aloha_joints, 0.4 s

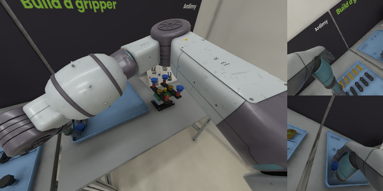R joints 131 2 -103 118 59 -98 126, 545 208 28, 6 -1 -100, 99 -15 6, 30, tips 22 32 153, 33 82 155, 9 82 154. L joints 45 81 36 116 88 -104 21, 505 547 357, 0 0 -100, -100 0 0, 119, tips 21 14 152, 30 -130 154, 6 -130 154. Torso joints 368. Base. Head -15 42. Camera 237 -22 445, 72 -19 -67, -26 -97 0
[0.791, 1.412, 0.628, 2.020, 1.528, -1.822, 0.364, 1.00, 0.021, 0.014, 0.152, 0.030, -0.130, 0.154, 0.006, -0.130, 0.154, 2.293, 0.040, -1.800, 2.065, 1.033, -1.706, 2.194, 0.25, 0.022, 0.032, 0.153, 0.033, 0.082, 0.155, 0.009, 0.082, 0.154, 0.368, 0.000, 0.000, 0.000, -0.260, 0.728]

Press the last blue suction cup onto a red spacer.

[0.791, 1.412, 0.628, 2.020, 1.528, -1.822, 0.364, 1.00, 0.021, 0.014, 0.152, 0.030, -0.130, 0.154, 0.006, -0.130, 0.154, 2.293, 0.040, -1.800, 2.065, 1.033, -1.706, 2.194, 0.09, 0.021, 0.037, 0.153, 0.033, 0.077, 0.155, 0.009, 0.078, 0.154, 0.368, 0.000, 0.000, 0.000, -0.258, 0.727]
